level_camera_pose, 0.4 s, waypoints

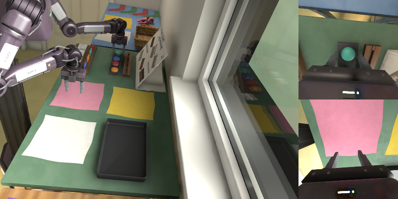R -270 759 977, -1 100 1, 100 1 1, 61. L -98 817 1567, 1 100 0, 100 -1 0, 61. Base. Camera 846, 10 61 78, 99 -16 0
R433690494499600501600501501061 L475704642501600500600499500061 B500500500

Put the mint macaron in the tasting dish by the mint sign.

R433690492499600500600501501061 L475705642
